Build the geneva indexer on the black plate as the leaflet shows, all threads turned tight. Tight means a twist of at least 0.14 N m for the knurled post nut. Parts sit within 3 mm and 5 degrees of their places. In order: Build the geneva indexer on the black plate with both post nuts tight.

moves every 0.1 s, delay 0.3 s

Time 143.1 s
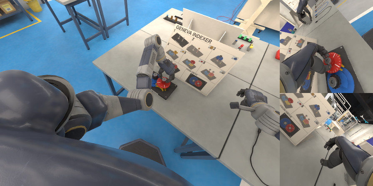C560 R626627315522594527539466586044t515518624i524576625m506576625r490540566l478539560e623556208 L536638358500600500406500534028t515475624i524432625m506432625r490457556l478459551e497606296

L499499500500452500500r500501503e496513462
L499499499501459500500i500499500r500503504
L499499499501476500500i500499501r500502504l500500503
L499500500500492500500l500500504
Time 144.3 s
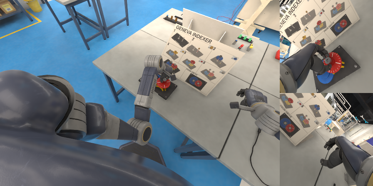C560 R626627315523594527539466586044t515518624i524576625m506576625r490540566l478539560e623556209 L536638358500600500427500432022t515472625i524435626m507435625r490460566l478461559e495615274

L499499500500503500500t504463485i497518494m499516493
L499499500500508500500t504464484r500500497
L499499500500514500500t504464484i497518493m500515493r500500497l501499498
L499499500500516499500l501499498
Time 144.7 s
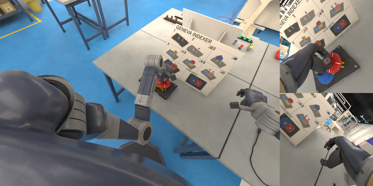C560 R626627315523594527539466586044t515518624i524576625m506576625r490540566l478539560e623556209 L536638358500600500425500434019t515472624i524437625m506437625r490460564l479461557e495615275

L499499500500517499500r500500497l500500498
L500499500500518500500l500500498e505494513
L500499500500517500500r500499497l500500498
L499499499500517499500t502465485l500499498
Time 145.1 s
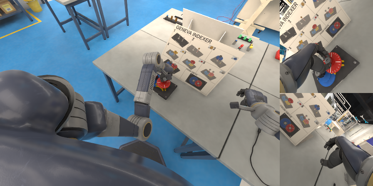C560 R626627315523594527539466586044t515518624i524576625m506576625r490540566l478539560e623556209 L536638358500600500413500450018t515471624i524437625m506437625r490460561l479460555e495614279

L499499499500517499500
L500499499500517500500
L499499499500517500500t501466485i497517494m499513494r499499499l500499499
L499499499500514500500
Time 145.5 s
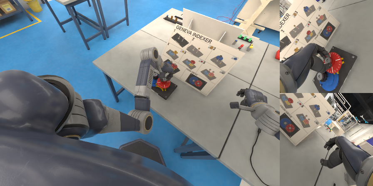C560 R626627315523594527539466586044t515518624i524576625m506576625r490540566l478539560e623556208 L536638358500600500403500474018t517471624i524437625m506438624r490459558l479460552e496611285

L499499499500510500500t499467486
L499499499500506499500t498467486r500499499
hold
hold
